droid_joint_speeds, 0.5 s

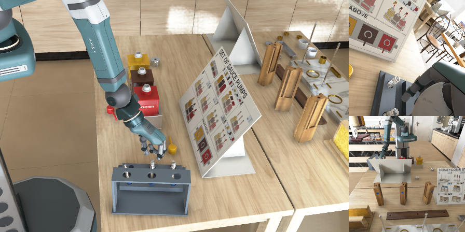R joints 53 52 110 -19 0, 399 -430 885, 0 0 -100, 60 -80 -1, 16, tips 15 25 125, 16 69 126, 6 43 74. Torso joints 759. Base. Camera 23 -1144 1723, 41 65 -64, 88 -48 7

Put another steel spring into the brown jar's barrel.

[0.01, 0.10, -0.05, -0.04, 0.01, 0.83, 0.000, 0.000, 0.000, 0.000, 0.000, 0.000, 0.000, 0.000, 0.000, 0.000, 0.000, 0.000, 0.000]
